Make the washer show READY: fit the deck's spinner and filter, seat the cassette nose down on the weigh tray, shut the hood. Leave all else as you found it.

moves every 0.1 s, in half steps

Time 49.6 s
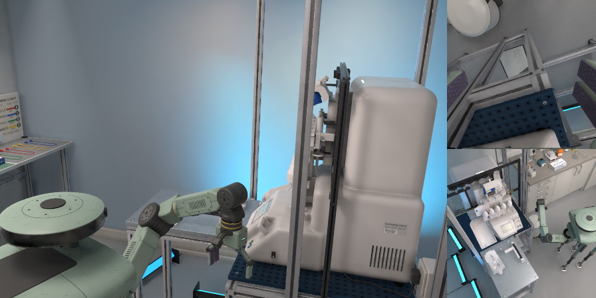C515 R506667512500600500420500560120e442649559

hold
R500496500
R500488500e500488500
R500476500e500476500
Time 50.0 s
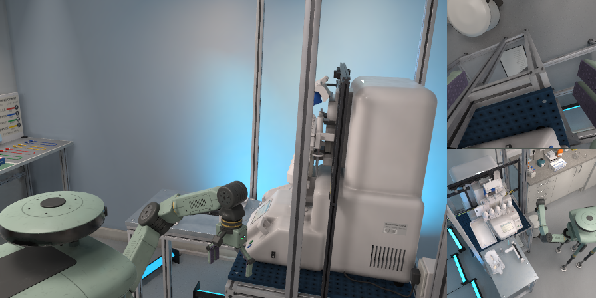C515 R506665512500600500420500560120e442649558

R500466500e500464500
R500456500e501458498
R500446500e502452497
R500450500e502454497
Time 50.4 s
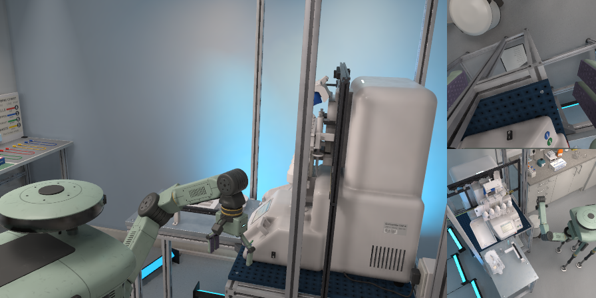C515 R506657512500600500420500560120e442640558

R500456500e501456498
R500460500e500460500
R500462500e499460502
R500462500e499460502
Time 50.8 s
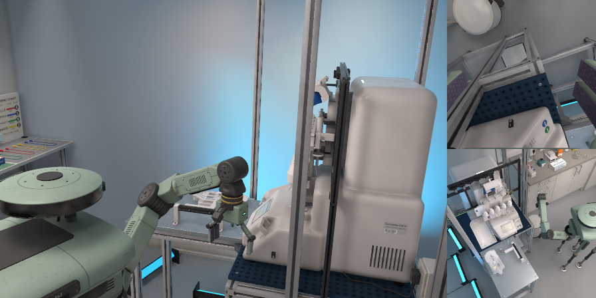C515 R506646512500600500420500560120e442630558

R500460500e500458500
R500458500e500458500
R500458500e500458500
R500458500e500458500
